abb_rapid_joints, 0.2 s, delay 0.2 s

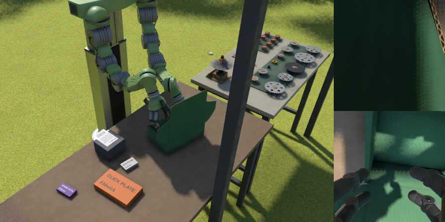R joints 13 13 51 63 53 -132 -52, 640 -304 925, 41 -1 -91, 1 100 0, 53, tips 18 -34 146, 18 35 147, -18 34 146, -18 -35 147. L joints -34 21 33 48 -4 -77 -30, 690 -94 819, 70 1 -72, -2 100 0, 4, tips 18 14 144, 18 -6 149, -18 -13 146, -18 7 149. Torso joints 614. Base. Camera 1424 -1250 2002, -49 60 -63, 77 64 1
T_ROB_R: MoveAbsJ [12.9,13.3,51.3,63.4,53.1,-131.6,-52.1], vmax, fine, tool0;
T_ROB_R: g_MoveTo 53.0;
T_ROB_R: Set_thumb [18.2,-34.3,146.3];
T_ROB_R: Set_index [18.4,34.7,146.7];
T_ROB_R: Set_middle [-18.4,34.3,146.2];
T_ROB_R: Set_ring [-18.4,-34.5,146.9];
T_ROB_L: MoveAbsJ [-34.2,21.5,32.6,47.6,-4.4,-77.4,-29.8], vmax, fine, tool0;
T_ROB_L: g_MoveTo 3.8;
T_ROB_L: Set_thumb [17.9,14.0,144.1];
T_ROB_L: Set_index [18.4,-5.8,149.1];
T_ROB_L: Set_middle [-18.4,-12.6,145.8];
T_ROB_L: Set_ring [-18.4,6.5,149.1];
Set_torso [613.9];
Set_base [0.0,0.0,0.0];

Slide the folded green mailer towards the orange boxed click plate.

T_ROB_R: MoveAbsJ [12.8,13.2,51.4,63.4,53.1,-131.8,-52.0], vmax, fine, tool0;
T_ROB_R: g_MoveTo 53.1;
T_ROB_R: Set_thumb [18.2,-34.4,146.3];
T_ROB_R: Set_index [18.4,35.1,146.8];
T_ROB_R: Set_middle [-18.4,34.7,146.2];
T_ROB_R: Set_ring [-18.4,-34.2,146.8];
T_ROB_L: MoveAbsJ [-34.5,21.3,32.4,47.9,-5.7,-77.0,-29.2], vmax, fine, tool0;
T_ROB_L: g_MoveTo 0.0;
T_ROB_L: Set_thumb [18.9,-9.0,132.1];
T_ROB_L: Set_index [18.4,31.2,126.9];
T_ROB_L: Set_middle [-18.4,15.4,130.8];
T_ROB_L: Set_ring [-18.4,-30.0,124.6];
Set_base [8.1,-4.9,0.0];
